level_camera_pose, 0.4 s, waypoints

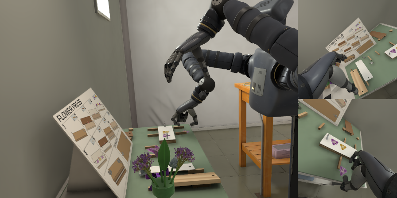R 141 387 1091, 0 100 0, -98 0 21, 29, tips 16 17 107, 16 77 108, 6 43 74, -10 40 66, -21 39 59. L 114 102 750, 0 100 0, 100 0 -3, 96, tips 15 12 123, 21 -106 124, 4 -106 125, -13 -107 122, -28 -104 102. Base. Camera 423, -2 21 98, 100 8 0
R535597523500600500402500521029t500500500i500500500m500500500r500500500l500500500 L528526437500600500600500497096t500500500i500500500m500500500r500500500l500500500 B500500500

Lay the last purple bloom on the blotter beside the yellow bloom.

R535605523500600500402500520029t500499501i500501500
